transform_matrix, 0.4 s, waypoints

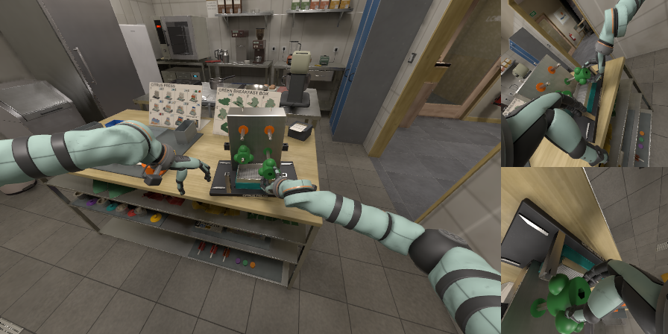R 627 -52 135, 99 11 3, -3 50 -87, 44, tips 14 11 105, 18 67 105, 4 68 105. L 499 177 200, 0 0 -100, -71 71 0, 68, tips 13 1 104, 18 -80 105, 4 -80 105. Base. Camera 158 4 548, 78 3 -63, 3 -100 0
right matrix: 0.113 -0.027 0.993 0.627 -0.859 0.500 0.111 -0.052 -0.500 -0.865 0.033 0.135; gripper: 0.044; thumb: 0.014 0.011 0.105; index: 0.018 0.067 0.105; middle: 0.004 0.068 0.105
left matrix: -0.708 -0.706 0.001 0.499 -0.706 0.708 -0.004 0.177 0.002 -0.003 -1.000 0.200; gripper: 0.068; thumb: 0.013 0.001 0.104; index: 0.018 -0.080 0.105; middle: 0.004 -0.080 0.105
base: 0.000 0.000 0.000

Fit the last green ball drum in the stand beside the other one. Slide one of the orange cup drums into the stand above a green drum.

right matrix: 0.125 -0.024 0.992 0.664 -0.866 0.485 0.121 -0.051 -0.484 -0.874 0.039 0.137; gripper: 0.029; thumb: 0.016 0.045 0.095; index: 0.017 0.040 0.099; middle: 0.004 0.060 0.103
left matrix: -0.708 -0.706 0.001 0.499 -0.706 0.708 -0.004 0.177 0.002 -0.004 -1.000 0.201; thumb: 0.013 0.002 0.104
